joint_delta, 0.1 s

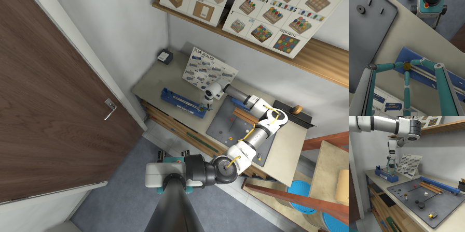R joints 83 58 -95 100 -96 78 164, 491 -251 97, 1 2 -100, 52 86 2, 27, tips 0 -18 197, 21 7 199, -16 10 198. Torso joints 405. Base. Camera 45 -11 1104, 36 0 -93, -3 -100 -1

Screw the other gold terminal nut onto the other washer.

R507502505502506510499502t500498501i499502500m498501501 B500500500
